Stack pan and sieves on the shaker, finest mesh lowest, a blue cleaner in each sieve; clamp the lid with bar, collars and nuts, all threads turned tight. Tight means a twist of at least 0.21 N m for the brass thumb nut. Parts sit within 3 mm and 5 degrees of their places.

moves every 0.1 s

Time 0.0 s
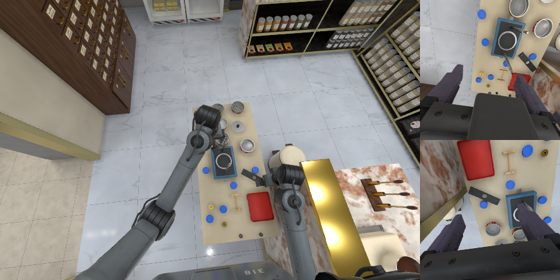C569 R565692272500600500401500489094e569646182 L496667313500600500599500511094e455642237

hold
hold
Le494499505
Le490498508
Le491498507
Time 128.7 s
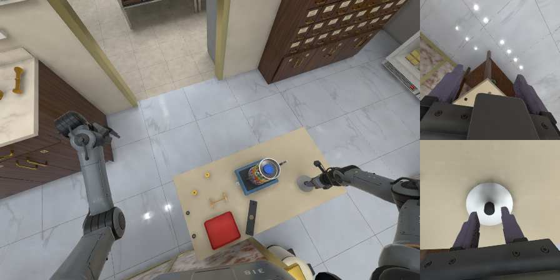C569 R650741276500600500588500548040e633602248 L385673312500600500550500587094e419639233

hold
hold
hold
hold
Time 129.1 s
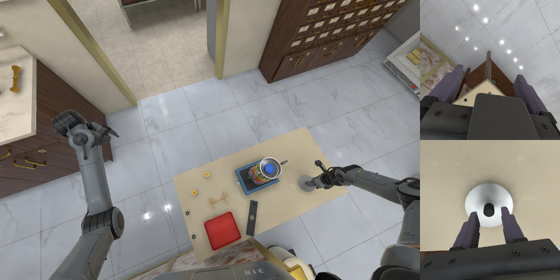C569 R650742278500600500587500549040e634604249 L385674310500600500548500587094e419642231

hold
R500507499
R499513499499500499500
R498517499
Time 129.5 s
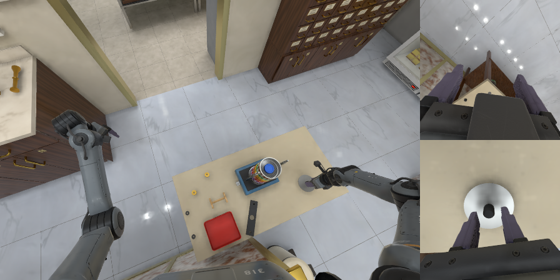C569 R650745277500600500587500549040e632607250 L385674310500600500548500587094e419642231

R499518500500500500460
R500514499
R500507499
R501503500
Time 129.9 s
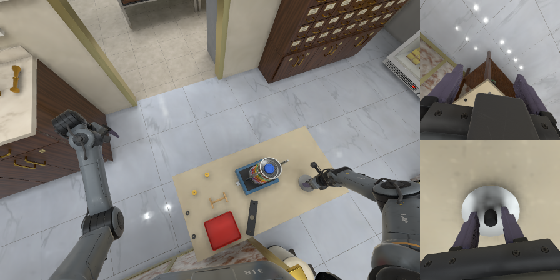C569 R649751277500600500587500549040e627613250 L385674310500600500548500587094e419642231

hold
R500500500
hold
hold
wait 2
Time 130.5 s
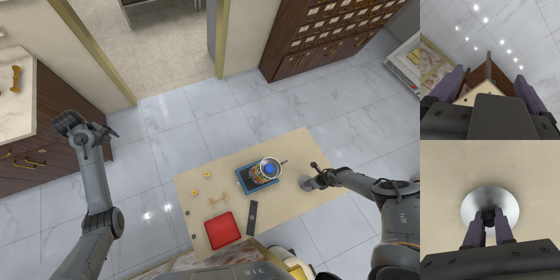C569 R649751277500600500587500549021e627613250 L385674310500600500548500587094e419642231

R500494500
R497487500
R491478498
R481469494
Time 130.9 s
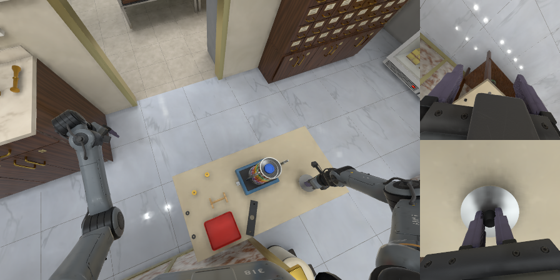C569 R647746277501600500587500549021e632606250 L385674310500600500548500587094e419642231

R471460492
R465453490
R462450489
R462449488
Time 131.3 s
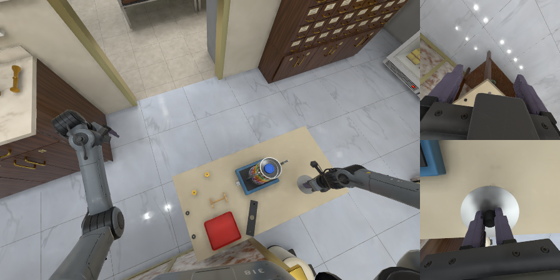C569 R633726272501600500587499549021e643588242 L385674310500600500548500587094e419642231

R461448488500499501500
R460449487
R458451487
R457453489
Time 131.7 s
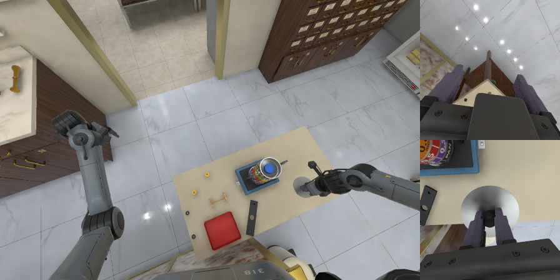C569 R616703267500600501587499550021e649576231 L385674310500600500548500587094e419642231

R454455492
R452457496499501500500
R454463505
R457471514
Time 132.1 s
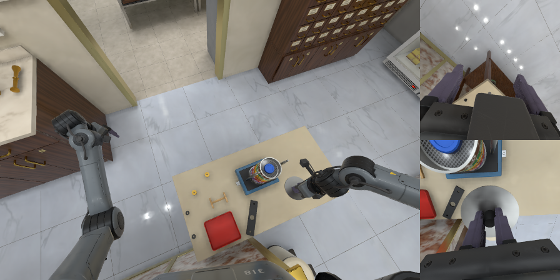C569 R595684265501600501587499549021e649574232 L385674310500600500548500587094e419642231

R457479525e485512547
R458486535
R466494540
R473501536
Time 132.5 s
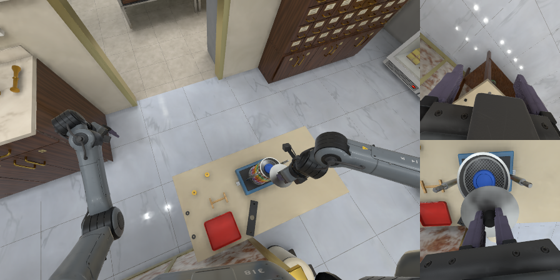C569 R578677279500600500587500549021e640579253 L385674310500600500548500588094e419642231

R483506526
R490509516
R496512506
R499512501
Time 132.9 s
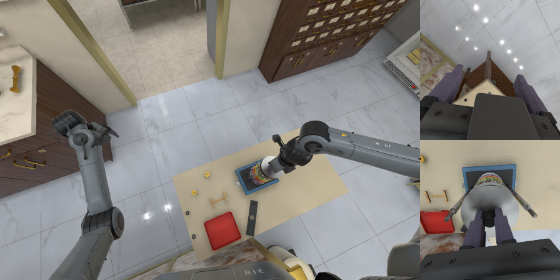C569 R572681287500600500587500549021e634583261 L385674310500600500548500587094e419642231

R501507500
hold
hold
hold
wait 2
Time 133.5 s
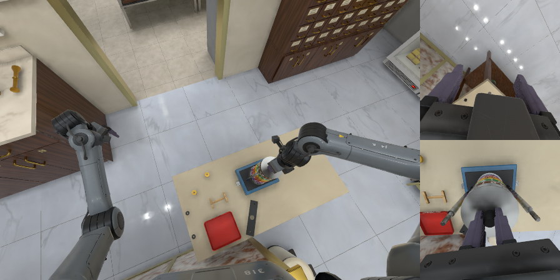C569 R573683287500600500587500549021e634584261 L385674310500600500548500587094e419642231

R500501500
R500503500
R500505500
R500505500
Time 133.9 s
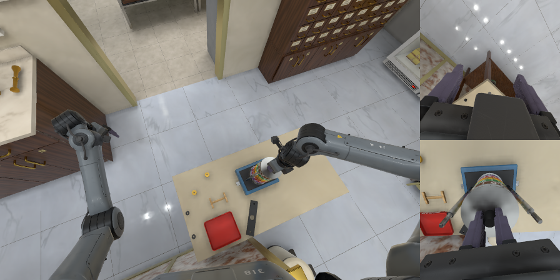C569 R573684287500600500587500549021e634584262 L385674310500600500548500587094e419642231

R500505500
R500505500
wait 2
R500501500500500500513
hold
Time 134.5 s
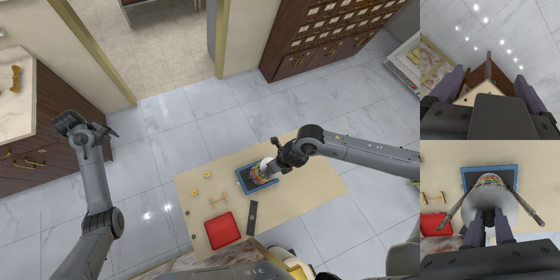C569 R573686287500600500587500549021e634585262 L385674310500600500548500587094e419642231

R500500500
hold
hold
hold
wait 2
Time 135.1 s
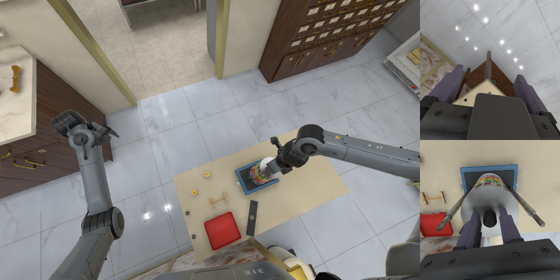C569 R573686287500600500587500549034e634585262 L385674310500600500548500587094e419642231

R500493500
R500487500
R500484500
R502484497500501500526
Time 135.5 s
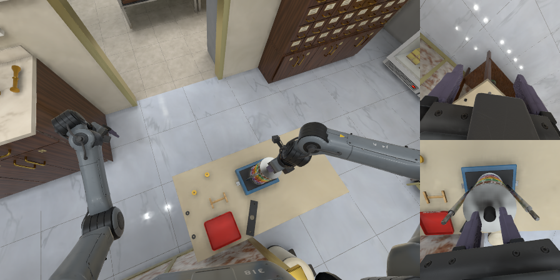C569 R573681287500600500587500549034e634583261 L385674310500600500548500587094e419642231

R507489488500504500500
R513496478500507500500
R521506466500511500500
R527516458500515500500
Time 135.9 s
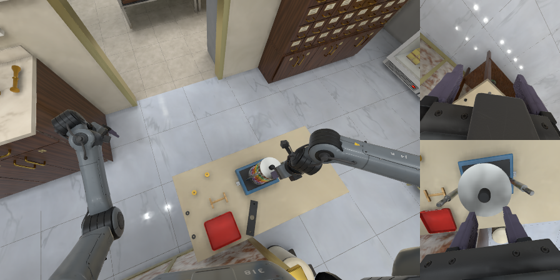C569 R579679278500600500592500539053e640581252 L385674310500600500548500587094e419642231

R529528457500519500500
R529536461500521500500
R526538469500520500500
R521534478500518500500
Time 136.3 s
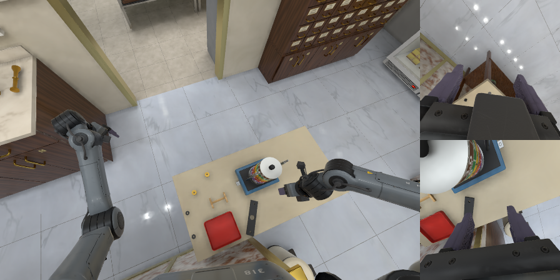C569 R591694261501600500599499510060e647580237 L385674310500600500548500587094e419642231

R513524485500513501500
R507514490500508501500
R504506495500504500500
R501501499
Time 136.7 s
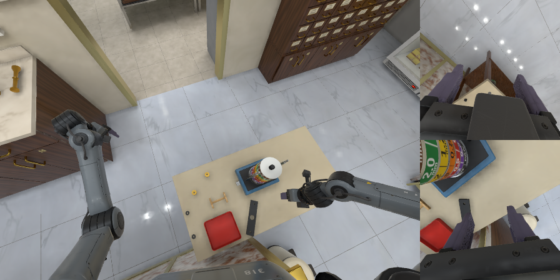C569 R595701256500600500600500496060e647580235 L385674310500600500548500587094e419642231

hold
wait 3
R499500500
hold
R499500500
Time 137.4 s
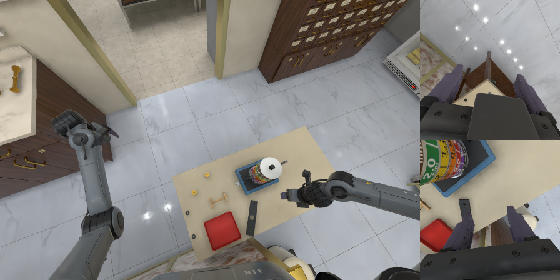C569 R595701256500600500600500496060e647580235 L385674310500600500548500587094e419642231

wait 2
B500501500
B498508500
B495520500
B491534500
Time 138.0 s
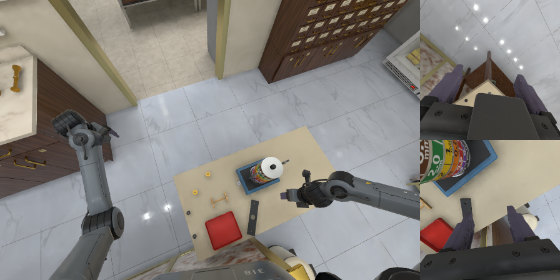C568 R593699257500600500600500495060e645579235 L383673313500600500549500587094e416640233

R497501499 B487546500
B485553500
B485555500
B486552500
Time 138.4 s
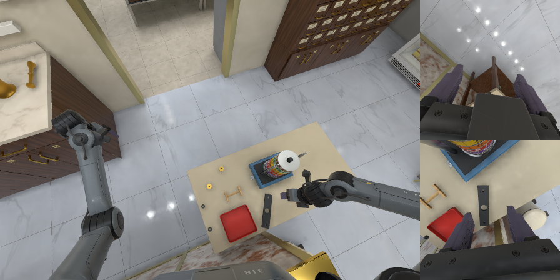C569 R592701252500600500600500495060e644580231 L381674307500600500549500587094e416642228

B487546500
B490537500
B493524500
B497510500
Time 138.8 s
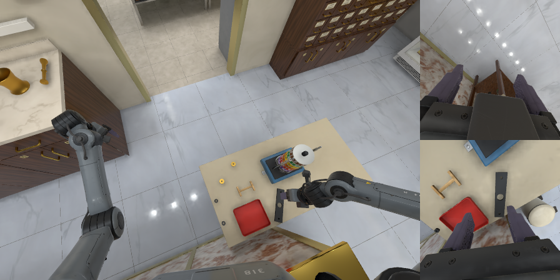C569 R592701255500600500600500494060e645580234 L382674312500600500550500587094e416642233

hold
hold
hold
hold
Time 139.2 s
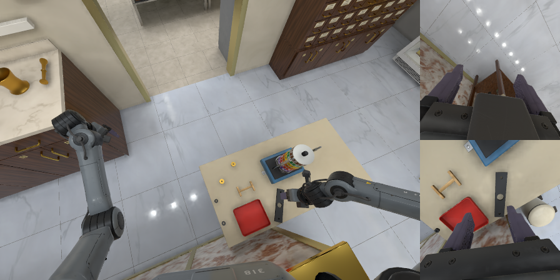C569 R593701256500600500600500494060e645580234 L384674313500600500550500587094e417642234

hold
hold
R501505499500501500500
R503512498500502500500
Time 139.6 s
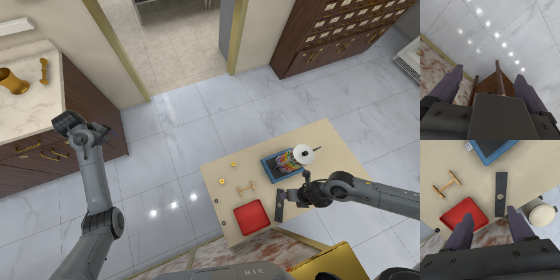C569 R594702256500600500600500493060e645581234 L384674313500600500550500587094e417642234

R506523497500504500500
R509533496500506500500
R511544493500507500500
R511552489500507500500
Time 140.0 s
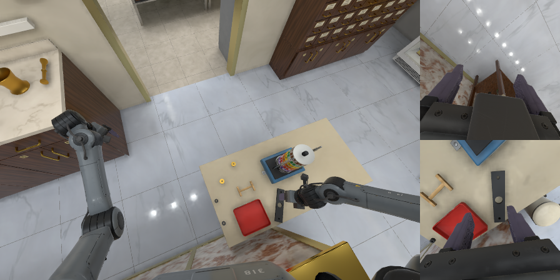C569 R597717254500600499599500485060e643588238 L384674313500600500550500587094e417642234

R510555487500506500500
R509554486501505500500
R507546486501504500500e484530508
R505537487
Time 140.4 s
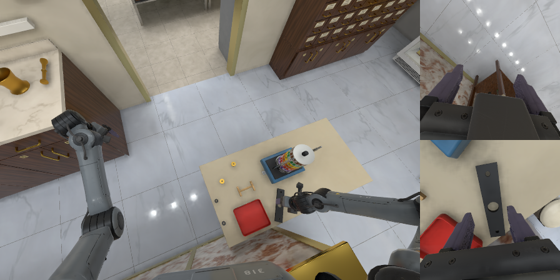C569 R601740248500600500597500477060e636602242 L384674313500600500550500587094e417642234

R503525493500501500500
R501514496500501500500
R501506499
hold
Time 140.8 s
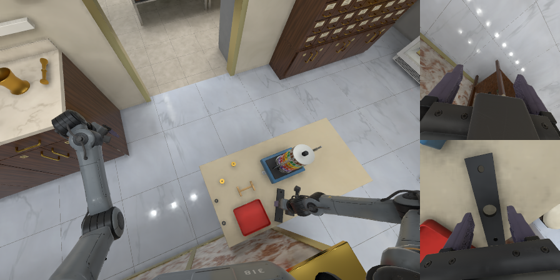C569 R602748245500600500597500476060e633608243 L384674313500600500550500587094e417642234

R500500500
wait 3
R501500500
R502500500
hold
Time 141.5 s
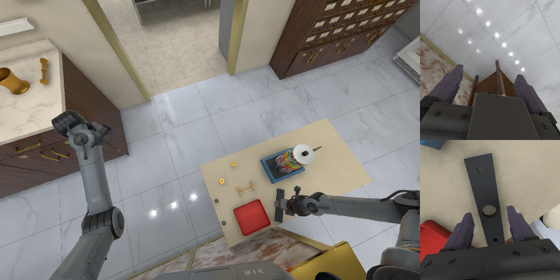C569 R602748245500600500597500476060e633608242 L384674313500600500550500587094e417642234

hold
hold
R499504500
R499509501
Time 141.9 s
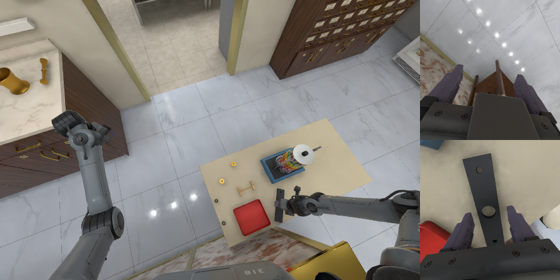C569 R602749245500600500597500476060e632609243 L384674313500600500550500587094e417642234

R498512501
R499512500500500500466
R500509500
R500505500
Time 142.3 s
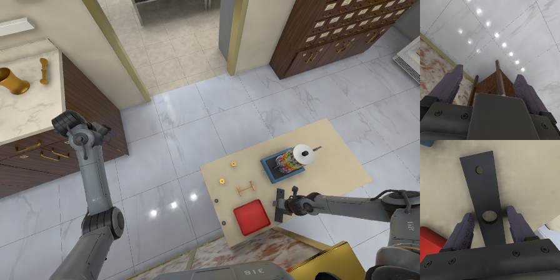C569 R602754246500600500597500476059e629613243 L384674313500600500550500587094e417642234

R500502500
hold
hold
R500494500
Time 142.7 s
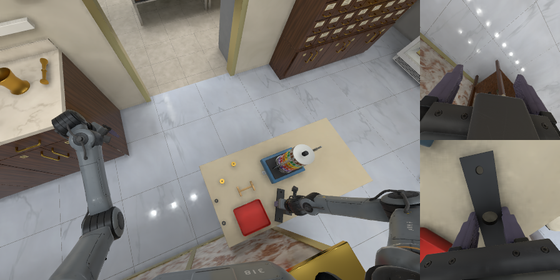C569 R602754246500600500597500476041e629613243 L384674313500600500550500587094e417642234

R501487501500501500500
R504477507501505500500
R506467513500510500500
R510456520500516500500
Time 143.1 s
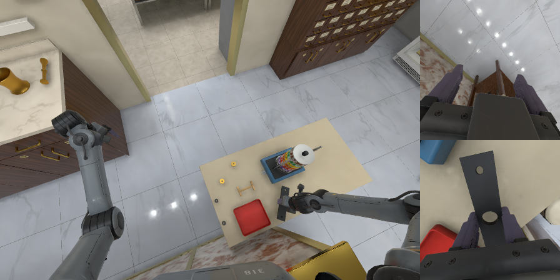C569 R604742250500600500594500465041e635605242 L384674313500600500550500587094e417642234

R513449525500521500500
R513446526499524500500
R511445526499525500500
R510443526500524500500
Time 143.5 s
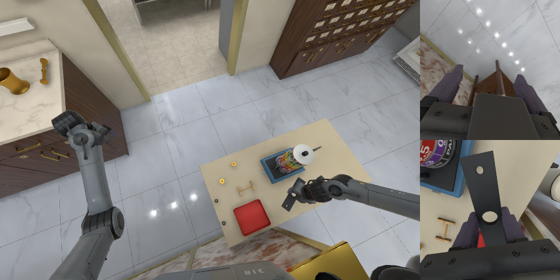C569 R609717261500600500575500434041e643587236 L384674313500600500550500587094e417642234

R510442525500523500500
R510442525500520500500
R509443527500518500500
R507445532499516501500
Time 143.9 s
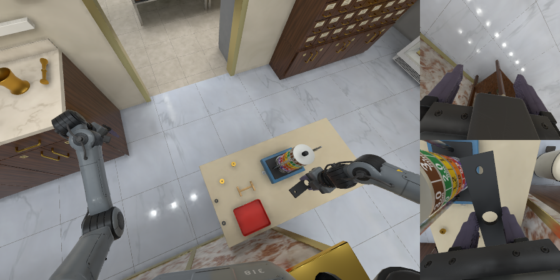C569 R613691273500600501552500415041e647574228 L384674313500600500550500587094e417642234

R505449538499514501500
R502457545499512500500
R500466549500509499500
R498477548500506500500
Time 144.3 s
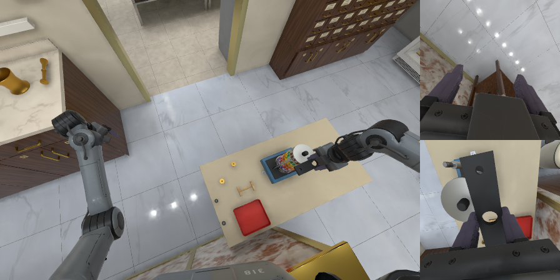C569 R614673293500600500538500407041e646573233 L384674313500600500550500587094e417642234

R497486541500503500500e491508530
R497496528
R498504517
R499510506500501500500
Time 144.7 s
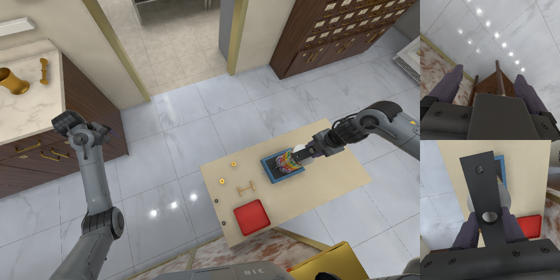C569 R613673304500600500536500407041e643576242 L384674313500600500550500587094e417642234

R500511502
R501507500
hold
R500500500
hold
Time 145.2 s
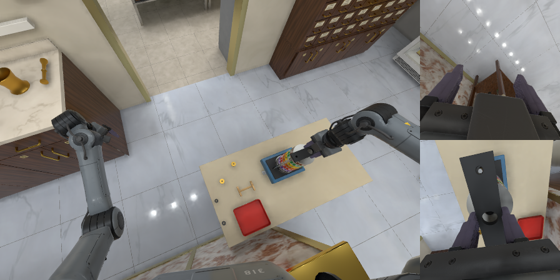C569 R614675304500600500535500406041e643577243 L384674313500600500550500587094e417642234

R500500500
hold
R500500499
R500502499500499500500
R500504500
R500505500
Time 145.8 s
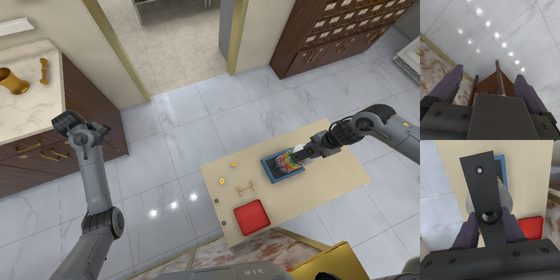C569 R614677303500600500536500407041e643578243 L384674313500600500550500587094e417642234

R500505500
R500505500
R500505500
R500505500
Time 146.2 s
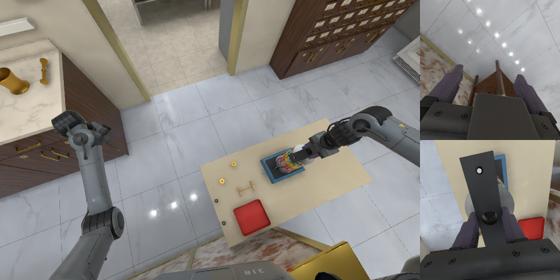C569 R614679303500600500536500407041e642578244 L384674313500600500550500587094e417642234

R500505500
R500505500
R500505500
R500505500
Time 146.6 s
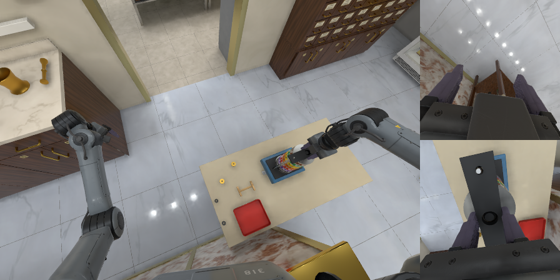C569 R614681304500600500536500407041e642579245 L384674313500600500550500587094e417642234

R500505500
R500506500
R500506500
R500505500
